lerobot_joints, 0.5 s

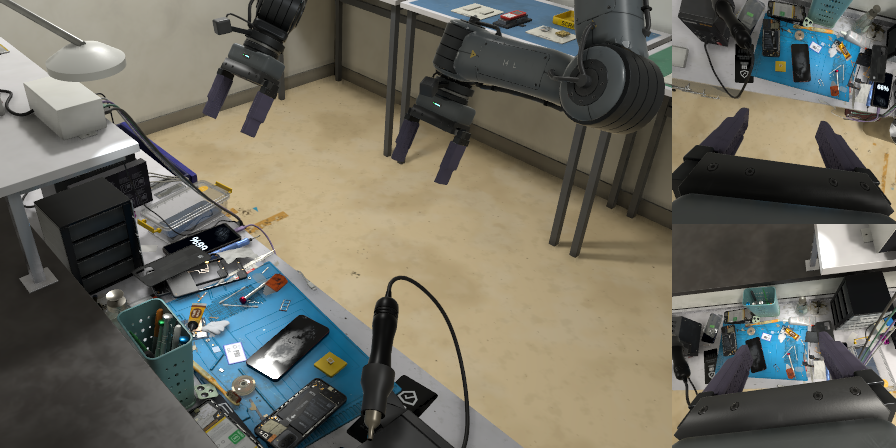R joints 9 42 -60 127 19 -74 -136, 398 -125 397, 60 7 -79, 11 -99 0, 93. L joints 33 38 -106 131 -49 -96 -28, 168 115 328, 46 0 -89, 0 -100 0, 94. Torso joints 743. Base. Camera 946 801 910, -53 -63 -57, -76 64 1
{"right_j1.pos": 9.2, "right_j2.pos": 42.0, "right_j3.pos": -60.3, "right_j4.pos": 127.2, "right_j5.pos": 19.1, "right_j6.pos": -74.1, "right_j7.pos": -135.6, "right_grip.pos": 99, "left_j1.pos": 32.9, "left_j2.pos": 37.5, "left_j3.pos": -106.2, "left_j4.pos": 131.3, "left_j5.pos": -49.2, "left_j6.pos": -95.6, "left_j7.pos": -28.1, "left_grip.pos": 100, "t1.pos": 742.7, "forward.pos": 0.0, "left.pos": 0.0, "turn_left.pos": 0.0}

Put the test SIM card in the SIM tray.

{"right_j1.pos": 26.3, "right_j2.pos": 20.6, "right_j3.pos": -79.9, "right_j4.pos": 110.6, "right_j5.pos": 25.2, "right_j6.pos": -87.6, "right_j7.pos": -127.7, "right_grip.pos": 99, "left_j1.pos": 32.9, "left_j2.pos": 37.5, "left_j3.pos": -106.2, "left_j4.pos": 131.3, "left_j5.pos": -49.3, "left_j6.pos": -95.5, "left_j7.pos": -28.0, "left_grip.pos": 100, "t1.pos": 742.9, "forward.pos": 0.2, "left.pos": 0.0, "turn_left.pos": 0.0}
